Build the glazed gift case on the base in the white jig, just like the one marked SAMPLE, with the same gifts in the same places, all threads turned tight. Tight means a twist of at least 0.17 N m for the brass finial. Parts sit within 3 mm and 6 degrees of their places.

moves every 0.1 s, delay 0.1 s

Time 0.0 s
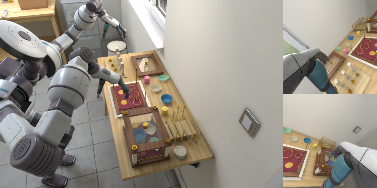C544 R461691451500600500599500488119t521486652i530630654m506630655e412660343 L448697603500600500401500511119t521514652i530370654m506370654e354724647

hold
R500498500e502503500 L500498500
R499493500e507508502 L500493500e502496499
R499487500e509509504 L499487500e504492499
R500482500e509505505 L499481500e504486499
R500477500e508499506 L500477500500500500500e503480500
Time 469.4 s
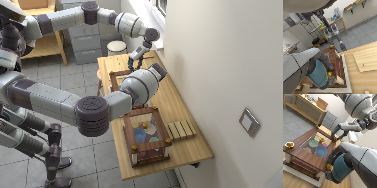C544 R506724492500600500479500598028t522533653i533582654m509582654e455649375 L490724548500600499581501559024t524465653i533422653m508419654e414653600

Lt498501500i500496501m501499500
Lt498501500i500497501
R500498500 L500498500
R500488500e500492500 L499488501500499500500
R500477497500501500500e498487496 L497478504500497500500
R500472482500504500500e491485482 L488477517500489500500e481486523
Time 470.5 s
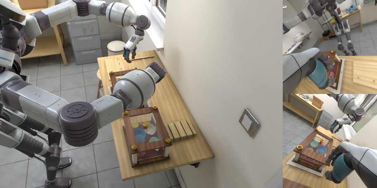C544 R505711474501600500490500599028t522533653i533582654m509582654e445642359 L479713563501600500555499584028t521466653i534418655m509418654e395647619

R500494447500510500500e470499462 L475495536499471501500e445498534
R499496448500510500500e469501464 L475496535499471500500e443499531
R498496448499510501500e469502467 L475495534499471500500e443498527
R499496448499511501500e468501469 L476494534499471500500
R499498448500511500500 L476497534500471500500
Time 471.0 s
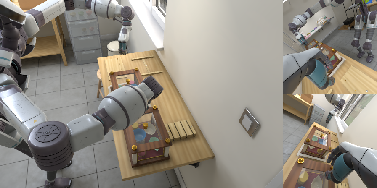C544 R505708445501600501509499600028t522533653i533582654m509582654e429642339 L466710582500600500503500600028t521466653i534418655m509418654e365645637

R500498447500510500500 L476496534500471500500
R499499447499510501500 L475497533500472500500
R499498448499511500500 L475495534500472499500
R499499448499510500500 L474496536499472500500
R499499448500510500500 L473496537499472500500
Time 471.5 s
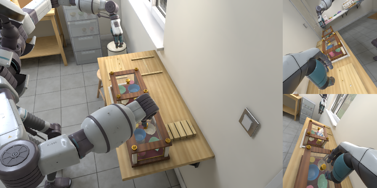C544 R504707417500600500528499596028t522533653i533582654m509582654e410645324 L453708601500600500451500587028t521466653i534418655m509418654e335645646

R499499447500510500500 L473496538500473500500
R499500447499509500500 L474496537501475500500
R499500449499508500500 L478497531501480500500
R499501452499507501500 L484498522500486500500
R500501462499506501500 L492500511
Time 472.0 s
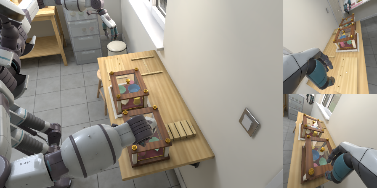C544 R503706389501600501545499590028t522533653i533582654m509582654e394649315 L439706620500600500417500555028t521466653i534418655m509418654e308649647

R501501473500504500500
R501501486500502500500 L501501501
hold
hold
hold
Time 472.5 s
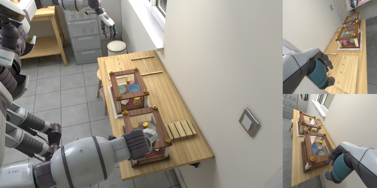C544 R503707376500600501550499586028t522533653i533582654m509582654e388650313 L437706623500600500414500551028t521466653i534418655m509418654e304649646

R500500500
hold
hold
hold
hold
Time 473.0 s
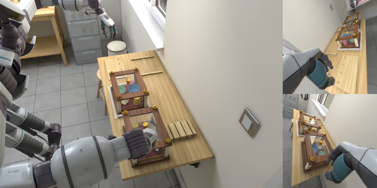C544 R503707376500600500550499586028t522533653i533582654m509582654e388650313 L437706623500600500414500551028t521466653i534418655m509418654e304649646

hold
hold
hold
hold
hold
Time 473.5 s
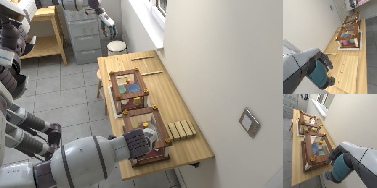C544 R503707376500600500550500586028t522533653i533582654m509582654e388650313 L437706623500600500414500551028t521466653i534418655m509418654e304649646

done
